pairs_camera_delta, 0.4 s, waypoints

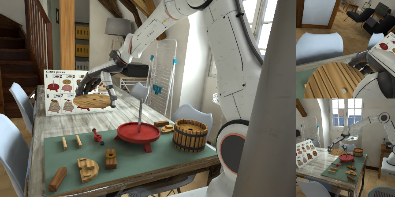R -231 9 863, -18 98 12, -90 -21 39, 136, tips 21 -26 169, 30 161 169, 5 162 169, -18 159 167, -40 156 140. Base. Camera 463, 9 -96 -25

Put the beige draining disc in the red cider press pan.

position x=+92 y=-26 z=+14 rotation rx=-0.7 ry=+0.1 rz=+0.1 thumb thumb_x=+0 thumb_y=+10 thumb_z=+3 index index_x=-1 index_y=-12 index_z=+4 middle middle_x=+0 middle_y=-1 middle_z=+0 ring ring_x=+0 ring_y=+0 ring_z=+0 little little_x=+0 little_y=+0 little_z=+0 | base forward=+0 left=+0 turn_left=+0.0
